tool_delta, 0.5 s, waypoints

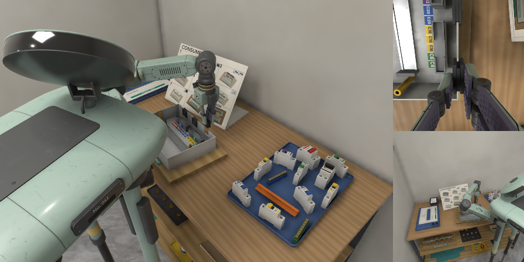R 18 687 924, 0 100 0, 84 0 54, 13. Base. Camera 829, -2 63 78, 100 4 0

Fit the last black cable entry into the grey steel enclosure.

R499498512500500500494 B500500500
